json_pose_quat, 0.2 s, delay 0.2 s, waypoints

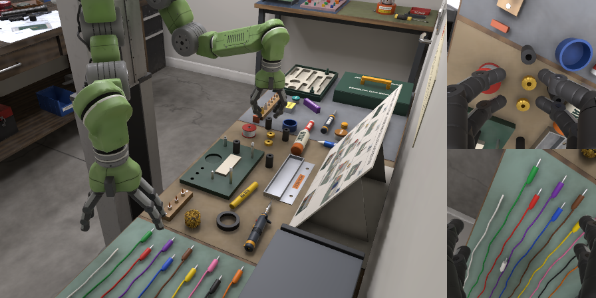R 336 -465 993, 0 0 -100, 86 51 0, 126, tips 18 -74 147, 18 74 147, -18 74 147, -18 -74 147. L 368 189 942, 0 -1 -100, 90 44 0, 36, tips 18 26 147, 18 -26 147, -18 -26 146, -18 26 146. Base. Camera 792 -871 1551, -40 73 -56, 87 49 1
{"right": {"position": [0.336, -0.465, 0.993], "rotation": [0.001, -0.494, -0.870, -0.001], "gripper": 0.126, "thumb": [0.018, -0.074, 0.147], "index": [0.018, 0.074, 0.147], "middle": [-0.018, 0.074, 0.147], "ring": [-0.018, -0.074, 0.147]}, "left": {"position": [0.368, 0.189, 0.942], "rotation": [0.003, 0.528, 0.849, -0.003], "gripper": 0.036, "thumb": [0.018, 0.026, 0.147], "index": [0.018, -0.026, 0.147], "middle": [-0.018, -0.026, 0.146], "ring": [-0.018, 0.026, 0.146]}, "base": [0.000, 0.000, 0.000]}

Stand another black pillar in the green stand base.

{"right": {"position": [0.336, -0.466, 0.993], "rotation": [-0.001, -0.492, -0.870, -0.001]}, "left": {"position": [0.371, 0.203, 0.941], "rotation": [0.000, 0.490, 0.871, 0.003], "thumb": [0.018, 0.026, 0.146], "index": [0.018, -0.026, 0.146], "middle": [-0.018, -0.025, 0.146], "ring": [-0.018, 0.025, 0.147]}}
